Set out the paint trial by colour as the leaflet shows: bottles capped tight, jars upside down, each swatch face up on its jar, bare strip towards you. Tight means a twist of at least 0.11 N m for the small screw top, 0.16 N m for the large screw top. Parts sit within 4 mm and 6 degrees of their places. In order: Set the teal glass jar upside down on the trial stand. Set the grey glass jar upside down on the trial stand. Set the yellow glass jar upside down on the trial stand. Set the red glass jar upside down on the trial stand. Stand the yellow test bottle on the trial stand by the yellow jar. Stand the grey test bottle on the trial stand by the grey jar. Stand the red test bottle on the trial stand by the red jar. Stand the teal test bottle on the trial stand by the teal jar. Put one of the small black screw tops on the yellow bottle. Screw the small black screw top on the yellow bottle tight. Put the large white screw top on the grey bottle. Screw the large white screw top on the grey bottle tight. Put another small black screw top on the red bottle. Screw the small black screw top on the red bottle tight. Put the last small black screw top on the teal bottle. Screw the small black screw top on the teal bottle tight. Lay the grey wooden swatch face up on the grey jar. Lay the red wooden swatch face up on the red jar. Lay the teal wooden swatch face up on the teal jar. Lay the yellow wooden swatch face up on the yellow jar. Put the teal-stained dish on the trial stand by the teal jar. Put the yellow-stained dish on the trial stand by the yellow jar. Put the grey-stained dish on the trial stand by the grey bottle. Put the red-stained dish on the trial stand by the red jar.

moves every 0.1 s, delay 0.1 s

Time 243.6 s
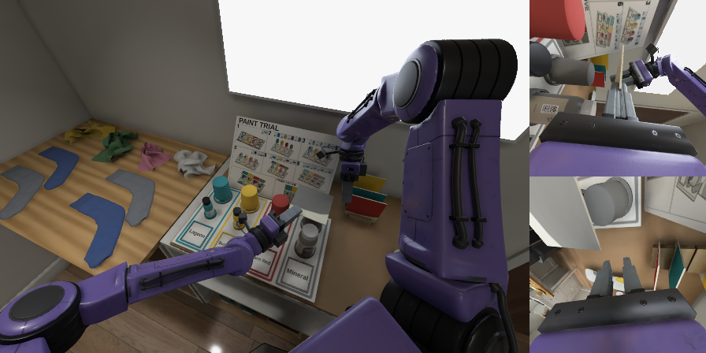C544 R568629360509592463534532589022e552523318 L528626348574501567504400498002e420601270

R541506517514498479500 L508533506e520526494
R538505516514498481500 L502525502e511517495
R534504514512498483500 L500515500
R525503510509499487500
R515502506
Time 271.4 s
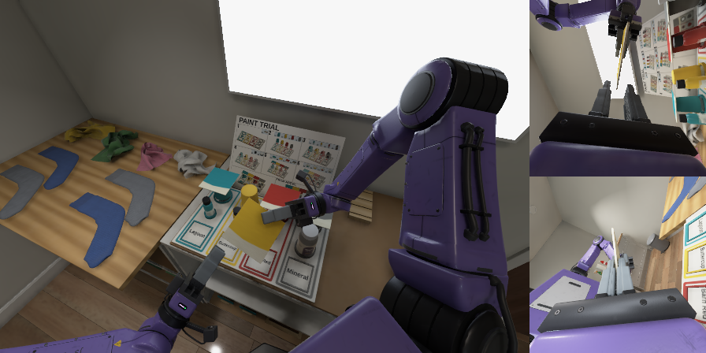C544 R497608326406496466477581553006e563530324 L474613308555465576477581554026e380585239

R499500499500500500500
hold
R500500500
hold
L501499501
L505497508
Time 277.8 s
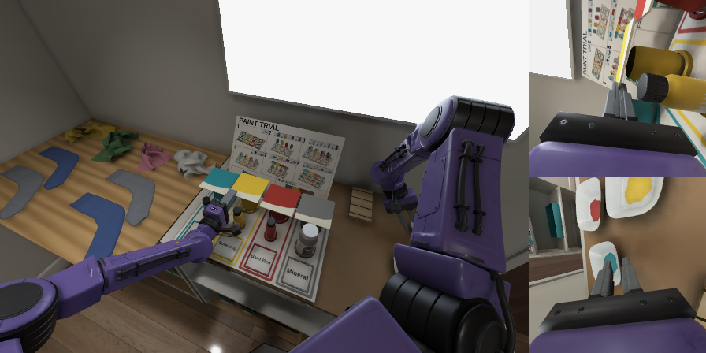C544 R624653349551574456420560509019e579544327 L472637373536500593500600500002e408590268

L499510499
hold
hold
hold
hold
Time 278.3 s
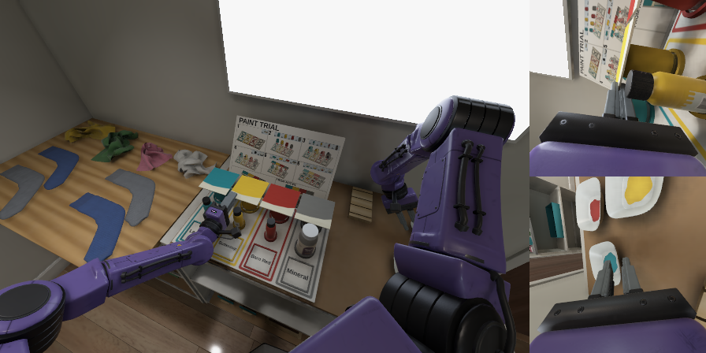C544 R624653349551574456420560509019e579544327 L471640373536500593501600500002e409592268

R505505499 L500500500500500500516
R510510498
R515517497
R517520498 L500500500
R516520498
R513516498 L499500498
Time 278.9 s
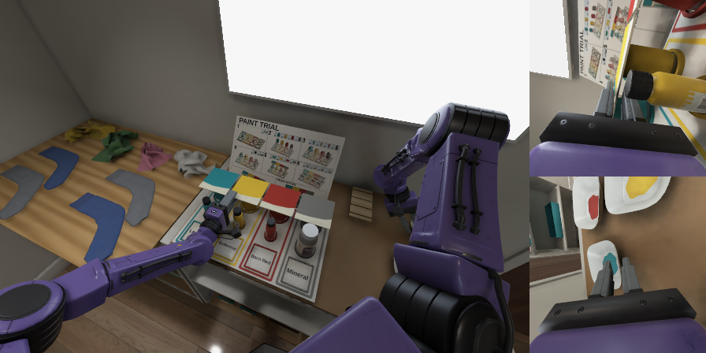C544 R629658348550574456420560509019e582550328 L471640373536500593501600500018e409592268

R508510499 L495500489
R503505499501499500481 L491498480
L489487475
L491475477e475483487
L494468484e478481488
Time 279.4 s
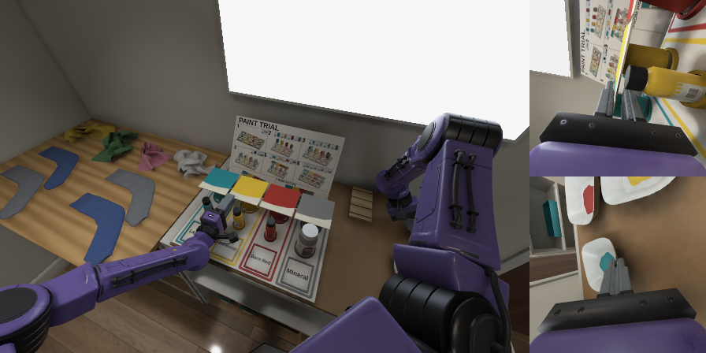C544 R632662348551574456420560509002e583552329 L469638367536500593500600500018e402588265

L497469491e484480492
L499479496e492488496
hold
L500496500
hold
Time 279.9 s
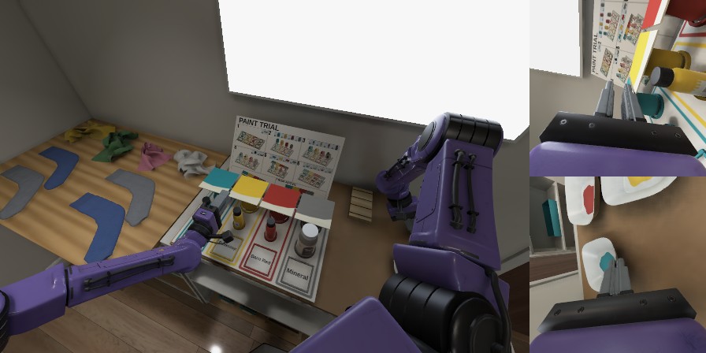C544 R631662348551574457420560509002e583552329 L468629364536500593500600500018e398584262

hold
hold
R500486500e501490495 L494493496
R500472500e500479491 L486484492
R500453500e497466485 L475472487
R499440499e493459482 L467463482
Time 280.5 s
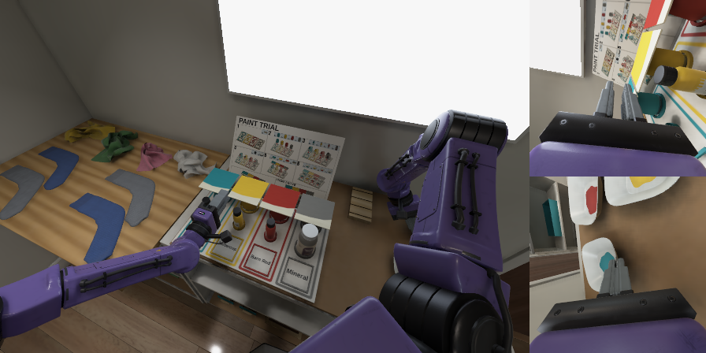C544 R631657348551575457420559509002e583546326 L465626362536500593501600500018e394580259

R499432499e491455478 L463458480
R498429499499500499500e488455475 L461456479
R489434499499495499500e484456473 L461455479
R478444499499490500500e477457473 L462456479
R464463500499483500500e464462480 L463457480
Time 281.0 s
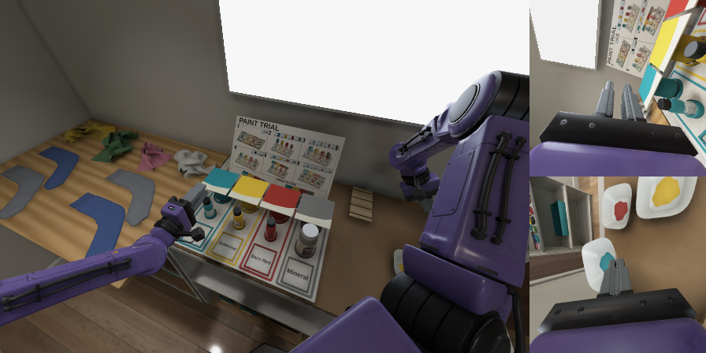C544 R630630348552575459420560507002e577527315 L450609354536500593500600500018e382568244

R455480500499479500500e458469485 L464460481
R450493500499476500500e460476487 L471468485
R448499501500475500500e466480486 L479477490
R448501501500475500500e470482484 L489487494
R448501501500475500500e472484484
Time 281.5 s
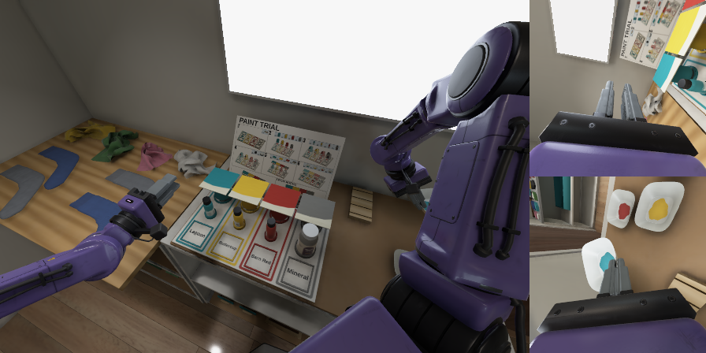C544 R611622348563574477422560481002e562516309 L438595347536500593501600500018e377562230

R448500501500475500500e474486484
R447500501500475500500
R446500501500475501500
R446500501500475501500
R446500501500475501500e479492483
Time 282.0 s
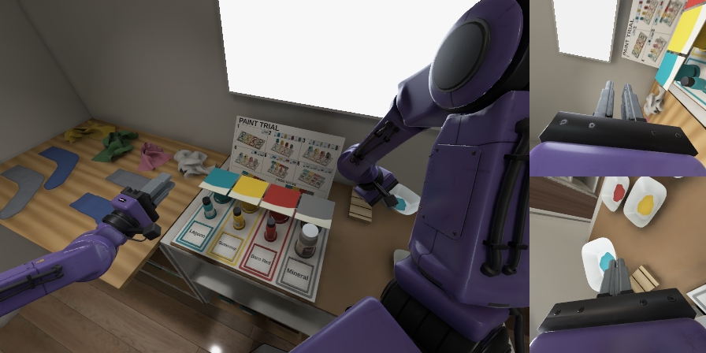C544 R589623348567574501434560455002e551511302 L437594347536500593501600500018e376562230

R446500501500475500500e481493484
R446500501499475500500
R446500501500475500500
R445501501500474501500
R444500501500474501500e485496487
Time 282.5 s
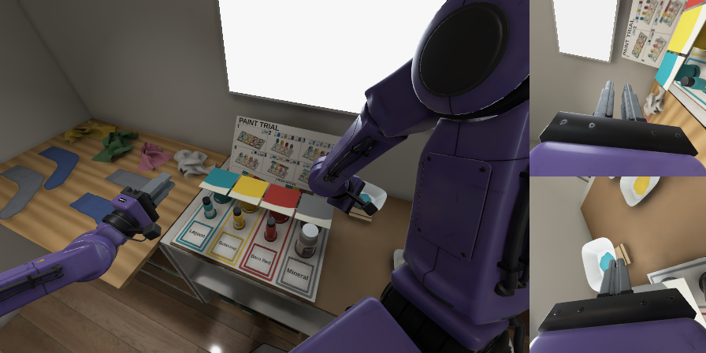C544 R566622348563574525455560434002e542508295 L437594347536500593501600500018e376562230

R444500500499475501500e489497489
R444500500500475500500e495498494
R444501501500475500500e496500496
R443500501500474500500e495500496
R443500501500475501500e492500496
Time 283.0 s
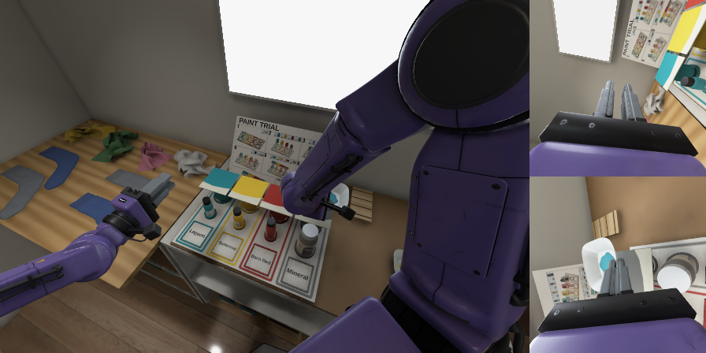C544 R543623348550574546482560422002e538508292 L437594347536500593501600500018e376562230

R442500500500475501500e491500496
R442500500500475501500e491501498
R442500500500474501500e491502499
R442500500500474500500e492502501
R442500499500474500500
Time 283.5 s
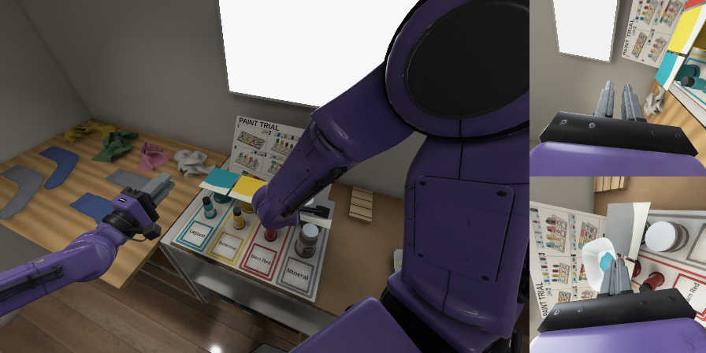C544 R519623348530574560511560421002e534508291 L437594347536500593501600500018e376562230

R442500499500475500500
R441499498500475501500
R441499498500475501500e494505508
R442499498500474501500
R442500498500474501500
